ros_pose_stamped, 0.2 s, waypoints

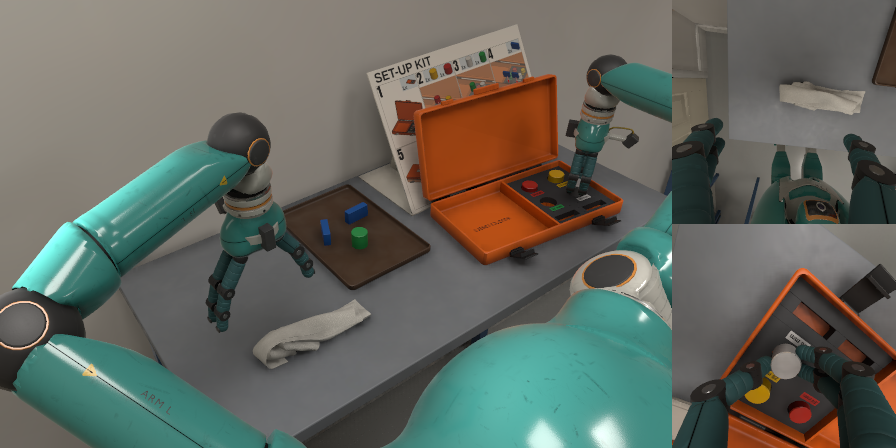R 403 -633 42, 3 3 -100, -47 88 1, 23, tips 0 -20 144, 12 20 146, -12 20 146. L 428 99 170, 0 0 -100, 0 -100 0, 126, tips 0 75 145, 12 -74 147, -12 -74 147. Base. Camera -138 377 744, 65 -47 -60, -62 -79 -5
right_pose: {position: {x: 0.4027, y: -0.6327, z: 0.0420}, orientation: {x: -0.244, y: 0.969, z: 0.009, w: 0.020}}
right_gripper: {position: 0.0234}
right_thumb: {thumb_x: 0.0000, thumb_y: -0.0202, thumb_z: 0.1445}
right_index: {index_x: 0.0115, index_y: 0.0204, index_z: 0.1458}
right_middle: {middle_x: -0.0115, middle_y: 0.0202, middle_z: 0.1460}
left_pose: {position: {x: 0.4281, y: 0.0991, z: 0.1705}, orientation: {x: -1.000, y: 0.000, z: 0.000, w: 0.000}}
left_gripper: {position: 0.1261}
left_thumb: {thumb_x: 0.0000, thumb_y: 0.0751, thumb_z: 0.1454}
left_index: {index_x: 0.0115, index_y: -0.0740, index_z: 0.1466}
left_middle: {middle_x: -0.0115, middle_y: -0.0740, middle_z: 0.1466}
base: {forward: 0.0000, left: 0.0000, turn_left: 0.000}

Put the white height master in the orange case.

right_pose: {position: {x: 0.4029, y: -0.6326, z: 0.0428}, orientation: {x: -0.244, y: 0.970, z: 0.008, w: 0.018}}
right_gripper: {position: 0.0273}
right_thumb: {thumb_x: 0.0000, thumb_y: -0.0209, thumb_z: 0.1441}
right_index: {index_x: 0.0115, index_y: 0.0224, index_z: 0.1458}
right_middle: {middle_x: -0.0115, middle_y: 0.0222, middle_z: 0.1460}
left_pose: {position: {x: 0.4282, y: 0.0992, z: 0.1705}, orientation: {x: -1.000, y: 0.000, z: 0.000, w: 0.000}}
base: {forward: 0.0000, left: 0.0004, turn_left: 0.000}
